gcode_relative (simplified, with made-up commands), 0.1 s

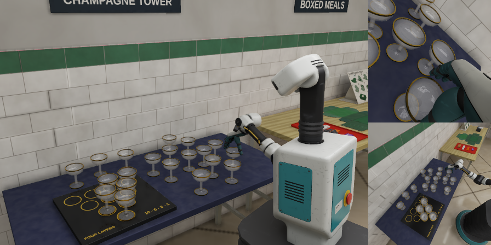R 637 -494 109, 0 0 -100, 100 -10 0, 96, tips 15 -12 123, 21 104 125, 4 106 126, -12 107 122, -28 105 102. Base. Camera -295 816 825, 67 -67 -33, -71 -71 0

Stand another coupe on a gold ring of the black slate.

G91 G1 X0.1 Y-0.1 Z-1.0 A0.0 B0.0 C0.0 S78.7
M100 (thumb) 0.0 3.5 -0.3
M100 (index) 0.0 -3.5 0.0
M100 (middle) 0.0 -3.0 0.0
M100 (ring) 0.0 -3.1 0.0
M100 (little) 0.0 -2.5 1.5
